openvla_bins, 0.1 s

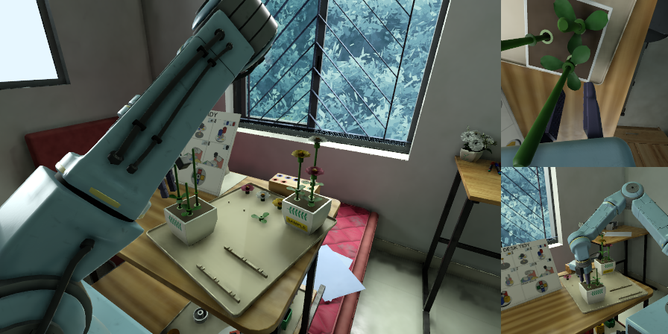R -217 65 651, 16 92 34, -28 38 -88, 26. Camera 1232, 0 -92 -40

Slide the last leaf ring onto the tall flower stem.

128 116 126 128 128 128 92
